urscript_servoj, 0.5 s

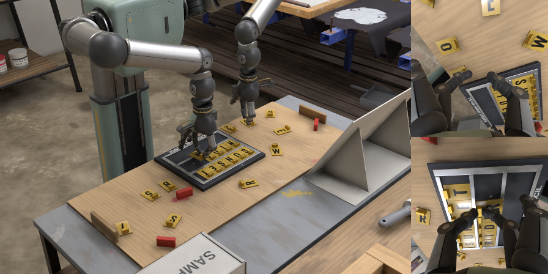R joints 103 22 -111 108 -71 8 -6, 466 -77 74, -3 0 -100, -100 -4 3, 2, tips 0 -10 144, 23 79 144, 0 10 146, -23 88 140. L joints 112 34 -120 123 -68 9 -33, 421 167 88, -6 3 -100, 88 -47 -6, 27, tips 0 23 145, 23 -102 130, 0 -21 147, -23 -100 132. Torso joints 754. Base. Camera 1558 -1018 987, -65 57 -51, 67 74 -3
servoj([1.8047, 0.3761, -1.9445, 1.8932, -1.2373, 0.1431, -0.1128]) # right
rq_move(250) # right
set_thumb([0.000, -0.010, 0.144]) # right
set_index([0.023, 0.079, 0.144]) # right
set_middle([0.000, 0.010, 0.146]) # right
set_ring([-0.023, 0.088, 0.140]) # right
servoj([1.9631, 0.5970, -2.0943, 2.1479, -1.1845, 0.1647, -0.5713]) # left
rq_move(201) # left
set_thumb([0.000, 0.023, 0.145]) # left
set_index([0.023, -0.102, 0.130]) # left
set_middle([0.000, -0.021, 0.147]) # left
set_ring([-0.023, -0.100, 0.132]) # left
set_torso([0.754])
set_base([0.000, 0.000, 0.0000])

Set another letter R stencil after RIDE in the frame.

servoj([1.7842, 0.3679, -1.9471, 1.8766, -1.2264, 0.1209, -0.0858]) # right
rq_move(255) # right
set_thumb([0.000, 0.008, 0.134]) # right
set_index([0.023, 0.079, 0.145]) # right
set_middle([0.000, -0.020, 0.128]) # right
set_ring([-0.023, 0.089, 0.139]) # right
servoj([2.0676, 1.0023, -2.2474, 2.2647, -1.2751, 0.0586, -1.2148]) # left
rq_move(202) # left
set_index([0.023, -0.103, 0.129]) # left
set_ring([-0.023, -0.103, 0.128]) # left
set_base([0.000, 0.000, -0.0001])
